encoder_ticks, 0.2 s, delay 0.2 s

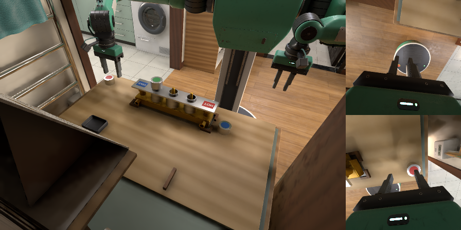R joints 78 94 -82 116 88 -84 33, 422 -527 79, 4 0 -100, -17 -98 -1, 60. L joints 99 43 -96 136 -86 86 -97, 380 140 118, 0 0 -100, -16 -99 0, 26. Torso joints 549. Camera 1075 -76 560, -69 -19 -70, -27 96 1
2939,3115,1114,3373,3052,1089,2422,60,3173,2541,959,3597,1075,3023,942,26,549

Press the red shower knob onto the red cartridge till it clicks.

2916,3139,1102,3337,3055,1113,2362,60,3173,2542,959,3596,1075,3023,941,26,549
